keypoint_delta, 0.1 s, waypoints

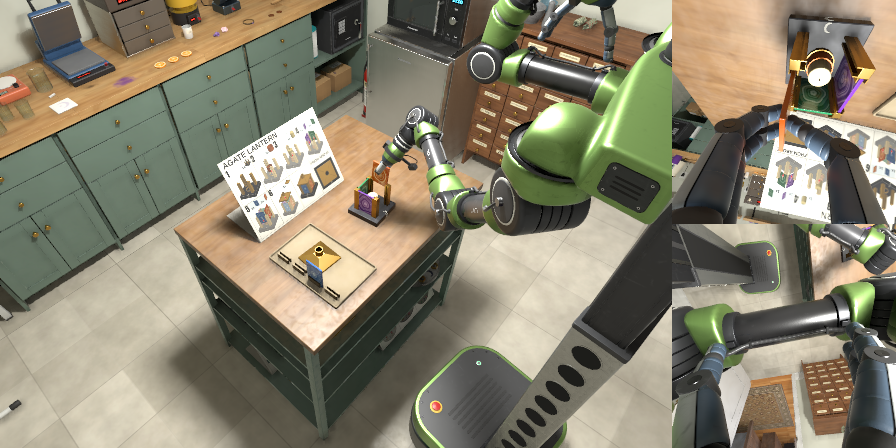R 513 473 949, 0 100 0, -66 0 76, 126, tips 0 -75 146, 12 74 147, -12 74 147. L 127 989 1145, -28 88 38, -63 13 -76, 0, tips 0 9 144, 12 -6 146, -12 -7 146. Base. Camera 2025, -2 74 67, 100 3 0

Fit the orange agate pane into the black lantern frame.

R500500500500500500500500500 L494509506506504496506503496t500476486i500524486m500521488 B500499500
